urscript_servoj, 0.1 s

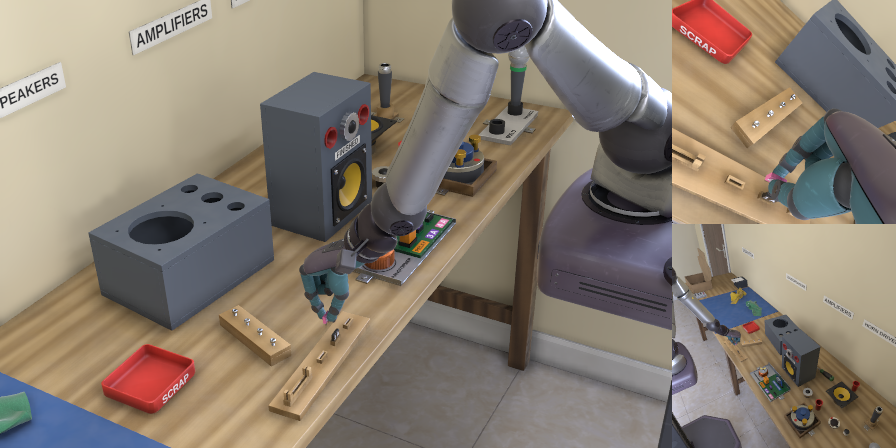R joints -63 51 -32 122 8 -15 39, 445 204 886, 0 0 -100, 100 1 0, 0, tips 15 40 124, 16 55 125, 7 45 63, -10 41 57, -21 41 52. Torso joints 771. Base. Camera -136 1123 1691, 45 -73 -51, -86 -50 -3
servoj([-1.0981, 0.8898, -0.5527, 2.1252, 0.1412, -0.2691, 0.6776])
rq_move(255)
set_thumb([0.015, 0.040, 0.124])
set_index([0.016, 0.055, 0.125])
set_middle([0.007, 0.045, 0.063])
set_ring([-0.010, 0.041, 0.057])
set_little([-0.021, 0.041, 0.052])
set_torso([0.771])
set_base([0.000, 0.000, 0.0000])

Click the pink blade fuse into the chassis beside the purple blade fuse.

servoj([-0.9149, 0.8133, -0.5344, 2.2253, -0.0200, -0.3786, 0.6705])
rq_move(254)
set_thumb([0.016, 0.052, 0.120])
set_index([0.018, 0.043, 0.121])
set_little([-0.021, 0.040, 0.052])
